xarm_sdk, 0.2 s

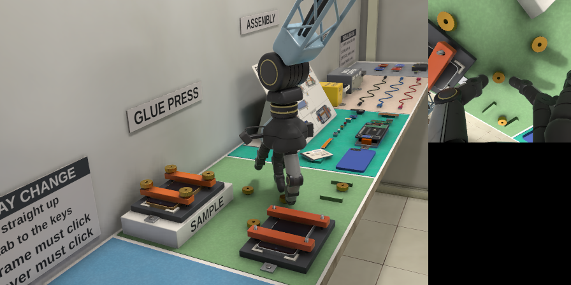R 671 4 877, -1 0 -100, 87 -50 -1, 41, tips 0 -35 176, 30 125 156, 0 29 178, -30 121 161. Base. Camera 33 704 1334, 74 -58 -34, -63 -77 -7
arm.set_servo_cartesian([670.8, 3.8, 876.6, -179.6, 0.0, 60.2])
arm.set_gripper_position(229)
arm.move_thumb(0.0, -34.9, 175.9)
arm.move_index(30.3, 125.2, 156.5)
arm.move_middle(0.0, 29.4, 178.0)
arm.move_ring(-30.3, 120.5, 160.7)
base.move(0.0, 0.0, 0.0)

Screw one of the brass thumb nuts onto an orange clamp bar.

arm.set_servo_cartesian([669.9, 3.7, 865.5, -179.7, 0.0, 60.2])
arm.set_gripper_position(225)
arm.move_thumb(0.0, -33.1, 175.9)
arm.move_index(30.3, 123.9, 157.1)
arm.move_middle(0.0, 30.4, 178.3)
arm.move_ring(-30.3, 123.5, 157.7)
base.move(-0.1, 0.0, 0.0)
